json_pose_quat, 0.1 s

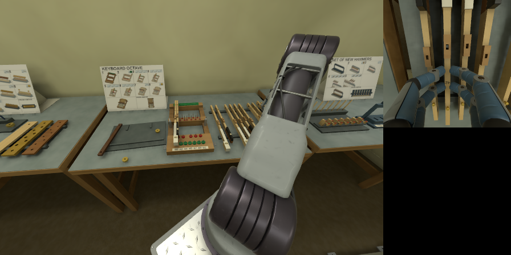R 569 -673 46, 1 -1 -100, 48 88 0, 5, tips 19 -10 146, 18 12 146, -18 11 146, -18 -10 146. Base. Head -35 43. Camera 289 142 542, 60 -42 -68, -58 -82 0
{"arm": {"position": [0.569, -0.673, 0.046], "rotation": [0.006, 0.247, 0.969, -0.001], "gripper": 0.005, "thumb": [0.019, -0.010, 0.146], "index": [0.018, 0.012, 0.146], "middle": [-0.018, 0.011, 0.146], "ring": [-0.018, -0.010, 0.146]}, "base": [0.000, 0.000, 0.000], "head": [-0.614, 0.742]}

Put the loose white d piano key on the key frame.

{"arm": {"position": [0.569, -0.673, 0.080], "gripper": 0.000, "thumb": [0.019, 0.005, 0.139], "index": [0.018, -0.008, 0.136], "middle": [-0.018, -0.009, 0.136], "ring": [-0.018, 0.009, 0.137]}}
